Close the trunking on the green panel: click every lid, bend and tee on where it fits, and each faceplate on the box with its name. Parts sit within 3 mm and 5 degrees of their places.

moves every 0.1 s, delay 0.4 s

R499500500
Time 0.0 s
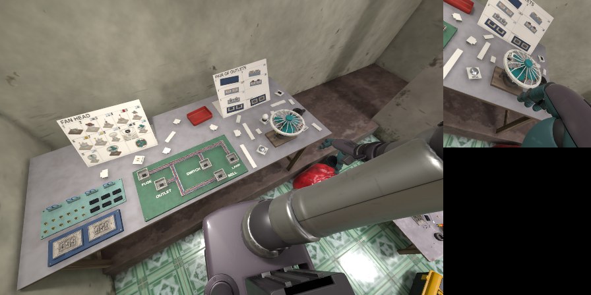C557 R611659340500600500480500598096t515488623i521606624m504606625r487607622l472604602e575543276

hold
Ri501500500r500489501l500498501
Ri502500500m501500500r500458494l502476507
Rm502500500r502436467l506446496
Rm502500500r503448447l507438468
R500499499i501500500r502475456l504461454
Rl502488462
Rl500500484
Rt500501500i500499500m500499500r500501495l501501494
R496498504500503500500t500512501i500485501m500488500
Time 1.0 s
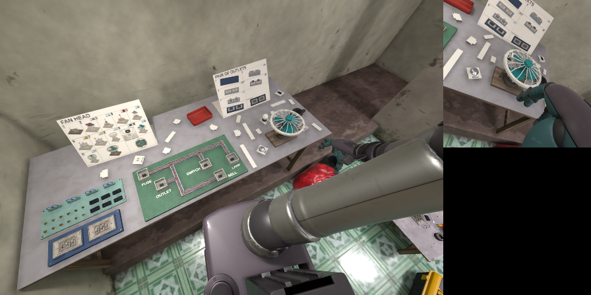C557 R611659340500600500480500598096t515488623i523606624m506606625r489543592l477551599e575543276

R492496510500506500500i500485501
R484491522500514500500t500514501i500487500m500488500
R477487533500522500500t500512500i500489500m500488500
R472484541500529500500t500513500i500488500m500488500
R470483544500532499500t500513500i500490500m500488500
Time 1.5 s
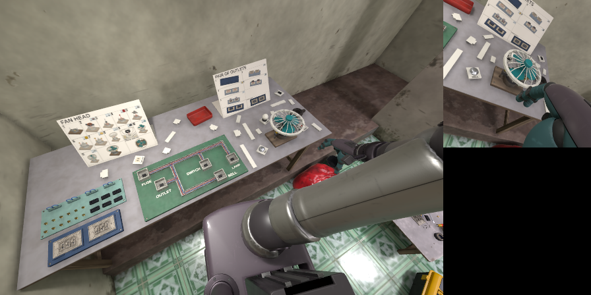C557 R611659340500600500480500598096t515491624i524601625m506603625r490540567l479539560e574543276

R472484541500531499500t500505500i500495500m500495500
R476486536500528499500t500503500i500498500m500495500
R480488530501525500500t500499500m500499500
R483489525501522500500t501513498i500493499m500493498r500500498l500500499
R485490522501519500500t500501500i500499500m500499500r500500499l500499500
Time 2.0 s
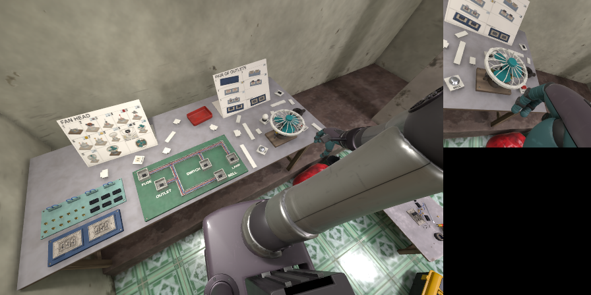C557 R603654353500600499510501599054t515512624i524580625m506583625r490540567l479539559e564538280

R486491521501517500500t501515498i499493499m500492498r500500498l500500499
R486491520501516500500t499496501i500503501m500501501r500500501l500500501e465501521
R487492519500516500500i500503500e464502521
R487492519500517500500t499492501e461504523
R486492521500519500500e455507525
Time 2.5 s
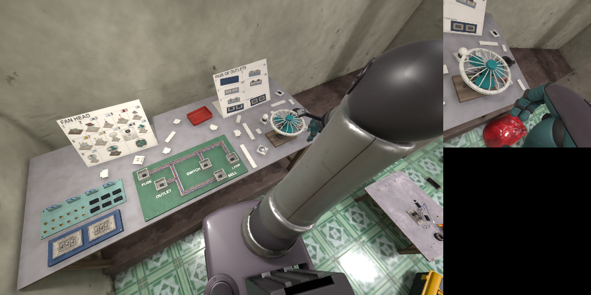C557 R595650365500600499544501590039t516521624i524574625m506576624r490540565l479539559e549535289

R484490524500521500500
R480487530500526499500e439518532
R476484537500531499500
R472481543501535499500
R469480547501537499500
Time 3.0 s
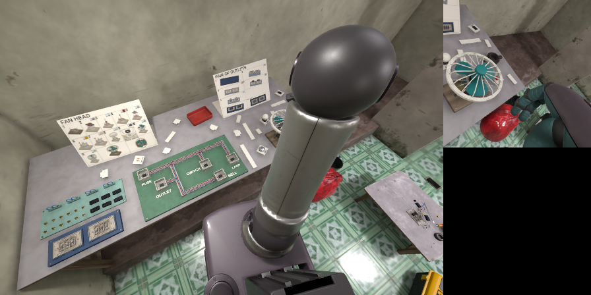C557 R589647373499600499563501577045t515517625i523577625m506577625r490540566l478539560e534537298

R468479548501536499500
R469481545500533499500
R474485537500526499500
R481490526500519500500
R489495515
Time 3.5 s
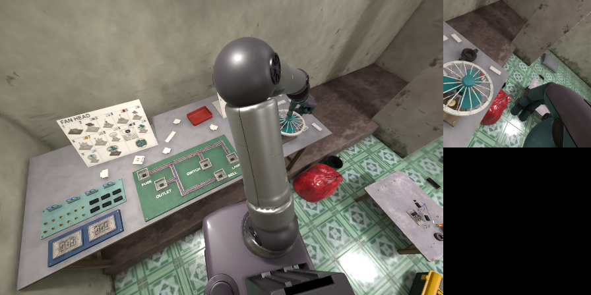C557 R580641388499600499590501544046t515516625i523577625m506577625r490540566l478539560e509547312

hold
R500499501
hold
hold
hold
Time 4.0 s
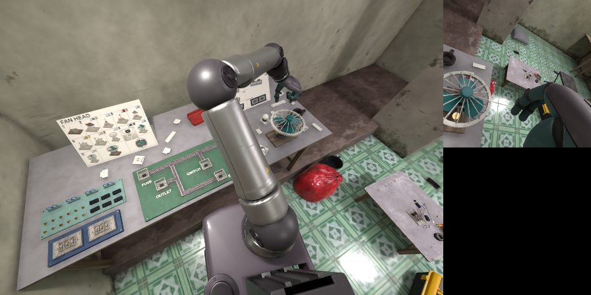C557 R570636402500600500599500511046t515516625i523577625m506577625r490540566l478539560e498561323

hold
R502499498
R503499498
hold
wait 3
R501501499
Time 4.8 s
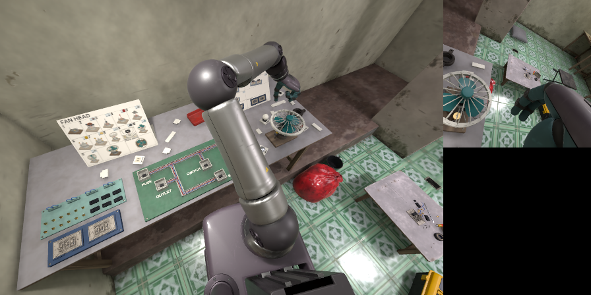C557 R570635402500600500600500510046t515516625i523577625m506577625r490540566l478539560e498561324

R501506499e500507500
R501514499e501515500
R501522499e500523500
R501529499e500528501
R500533499e499530502
R500532498e499530502
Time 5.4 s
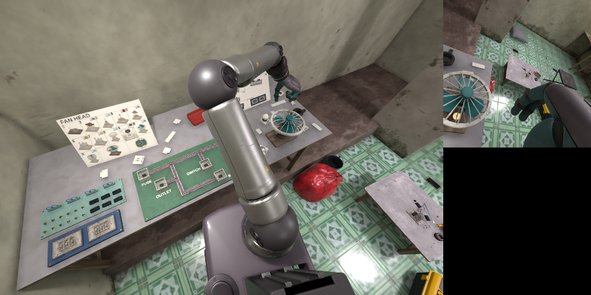C557 R571636403500600500600500510046t515516625i523577625m506577625r490540566l478539560e498561324

R501529498e499529501
R501527499e500528501
R501526499e501527501
R501526499e501527501
R501525499e500527500
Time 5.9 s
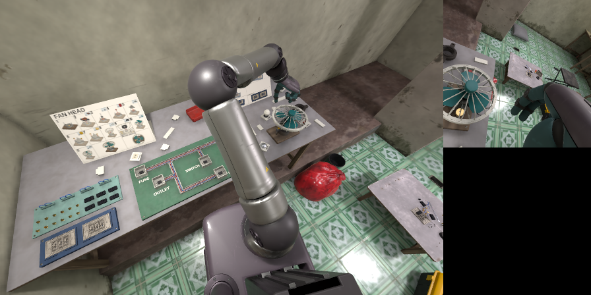C557 R570637402500600500600500510046t515516625i523577625m506577625r490540566l478539560e498560324

R501525499e500527500
R500526499e500528500
R500527499e500529500
R501528499e500530501
R501526499e500529500
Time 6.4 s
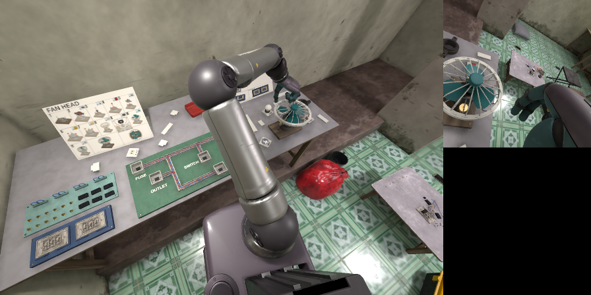C557 R571637402500600500600500510046t515516625i523577625m506577625r490540566l478539560e498560325

R501522499e501527499
R501515499e501520499
Re501511500
hold
hold
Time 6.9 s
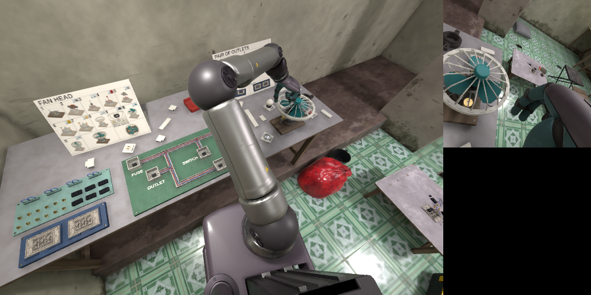C557 R570636402500600500600500510046t515516625i523577625m506577625r490540566l478539560e498560324

hold
B502498503
B509490513
B520480528
B530470542
B538463550
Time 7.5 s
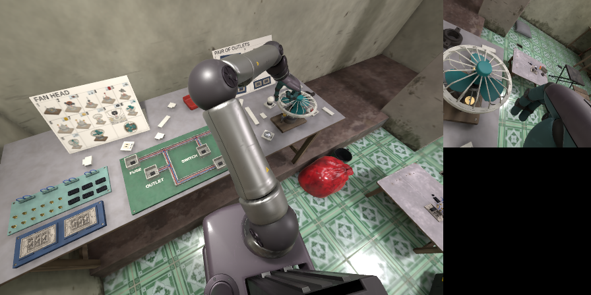C557 R570635402500600500600500510046t515516625i523577625m506577625r490540566l478539560e498561324

B541461554
B539462553
B534467548
B526474537
B516485523
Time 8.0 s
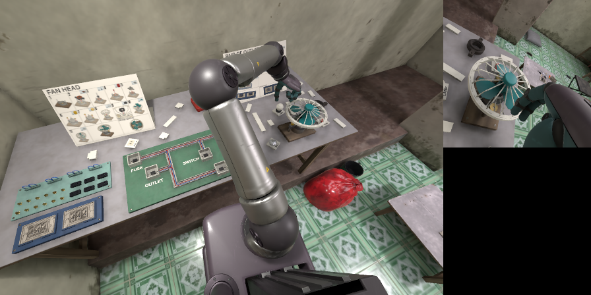C557 R571635403500600500600500510046t515516625i523577625m506577625r490540566l478539560e499561325

hold
hold
hold
hold
hold
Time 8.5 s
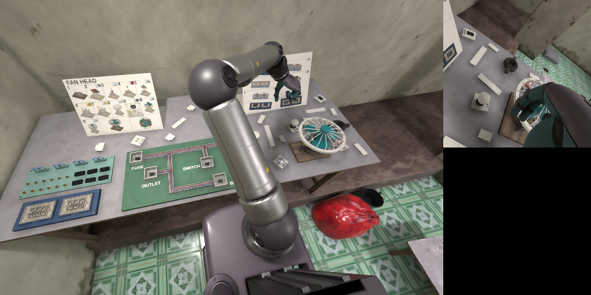C557 R570636402500600499600500510046t515516625i523577625m506577625r490540566l478539560e497561323

hold
hold
hold
R501508498t500503500m500499500
R501518498t501508499i500498500m500497499r500500499l500500499
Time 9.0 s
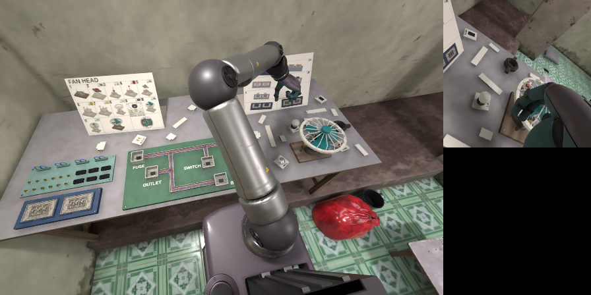C557 R571635403500600500600500510046t515516625i523577625m506577625r490540566l478539560e498561324

R501536497t500502500m500498500l501500500
R501552497t500499500
R500566496
R500574495
R501575494501499500500
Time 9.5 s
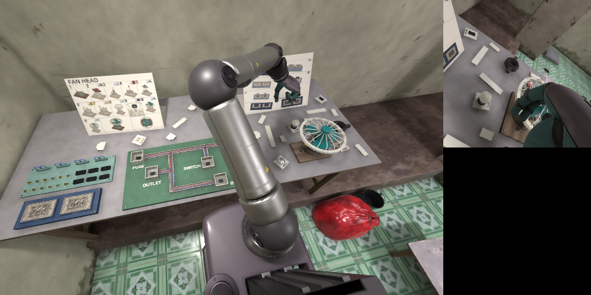C557 R571637402500600500600500510042t515519624i523577625m506576625r490540566l478539560e498562325

R501571494
R501557495
R501541496
R501523497
hold
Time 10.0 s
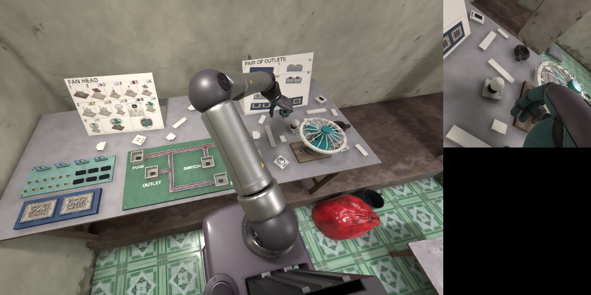C557 R570663401500600500599500510042t515518624i523575625m506575625r490540566l479539559e495572332

hold
hold
hold
hold
hold
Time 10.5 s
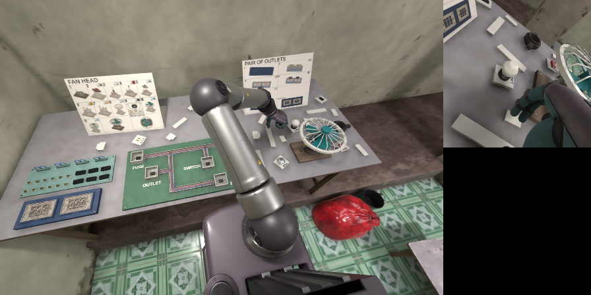C557 R571679400500600500599500511042t515518624i523575625m506575625r490540566l479539559e495580337

R500499499
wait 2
R499508499
R499517499
R498530499
R499538499
R499539499
R499536499500501500500
R500526499
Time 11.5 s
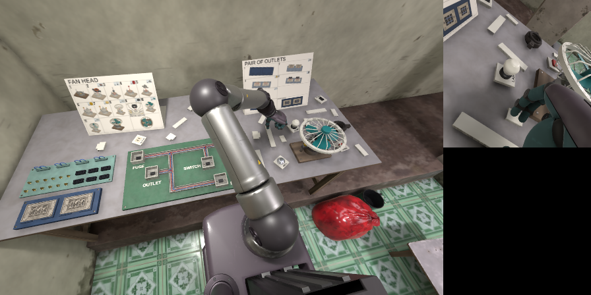C557 R570682400500600500599500511042t515518624i523575625m506575625r490540566l479539559e494581338

R500519499
R501511499
R501507499
hold
R500503499
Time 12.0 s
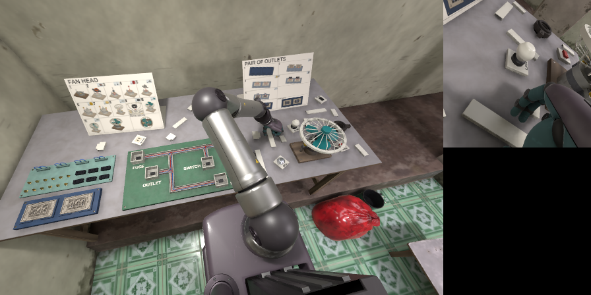C557 R570696400500600500599500510042t515518624i523575625m506575625r490540566l479539559e494591342

Rm501501500
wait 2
Rt500505500i500496500m500496500
R500502499
Ri500496500m500495500
R501502499t501505500i500496500m500495500
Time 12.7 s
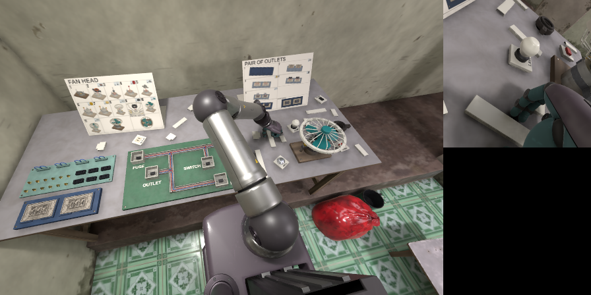C557 R570699400500600500600500510042t515518624i523575625m507575625r490540566l479539559e494593343

Rt501505500i500496500m500496500
Ri500496500m500495500
Rt501506500i500496500m500495500
Rt501507500i500496500m500495500
Ri500496500m500495500
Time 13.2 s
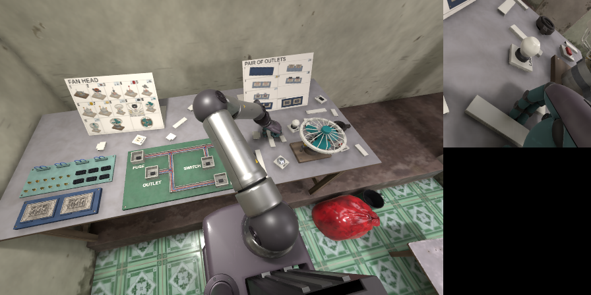C557 R569699400500600500600500510035t514520625i523571625m507569625r490540566l479539559e494593343

Rt501508499i500496500m500495500
Rt501509499i500496500m500495500
Rt501507499i500496500m500495500
Rt501504499i500495500m499500500
Rt501509499i500499500m500498499
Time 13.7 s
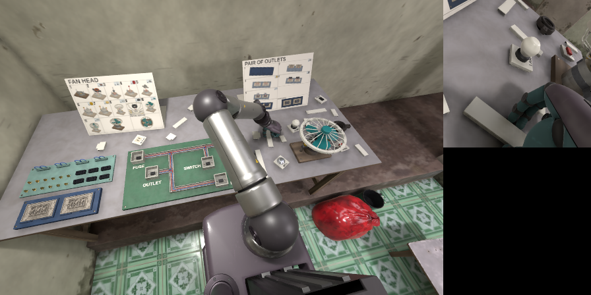C557 R569698400499600500599501510027t514521625i523564625m507562625r490540566l479539559e494593343

Rt502518496i499496498m499495497r500501498l500500498
Rt502526493i499493497m500490496r500500497
Rt503527492i499491496m499490495l500500497
Rm499489495r500500497
Rt502525493i498490497r500500497l501501498
Rt502524493l501501498
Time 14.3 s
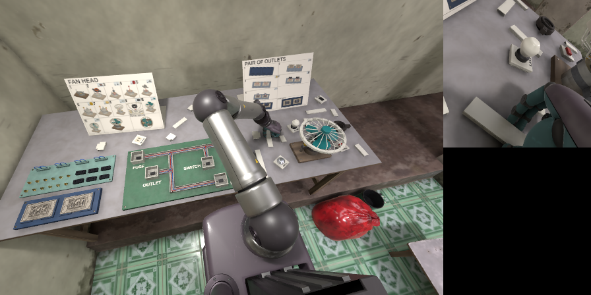C557 R569698400500600500600500510022t514523625i523561625m506560625r490540565l479539558e494593343

Rr500500497l501501498
hold
Rr500501497l500500498
hold
Rr500501498l500500498
hold
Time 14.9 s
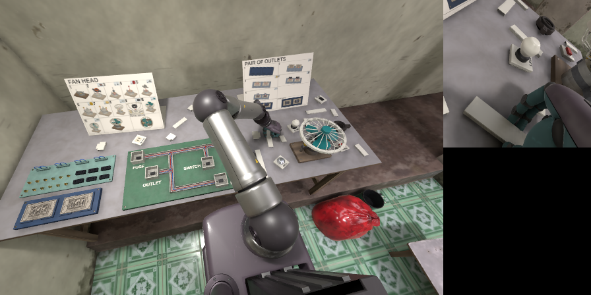C557 R569699400500600500600500510021t514524625i523561625m506560625r490540560l479540554e494593343

hold
R501493498t501522494i499491497m500490496r499501499l500501499
R498484498500499500500t501520495i499492497m500491496
R483474496500494500500t501518496i499493498r500501499
R466470492500488501500t501517496m500491497r500502499
R448475489499481502500i499494498m500492497
R437483487499475503500t501516496
